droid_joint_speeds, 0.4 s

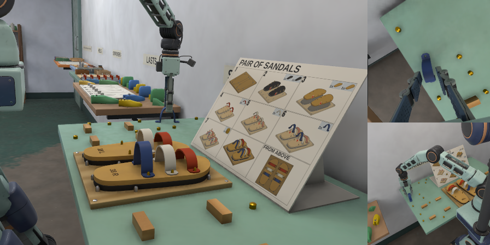R joints -25 61 10 64 -10 55 50, 585 316 60, 0 0 -100, -25 -97 0, 38. Torso joints 399. Base. Camera 122 -788 283, 42 88 -23, 91 -42 5

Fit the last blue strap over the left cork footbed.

[0.00, 0.01, 0.00, -0.01, 0.00, 0.00, 0.00, 0.85, 0.000, 0.000, 0.000, 0.000]
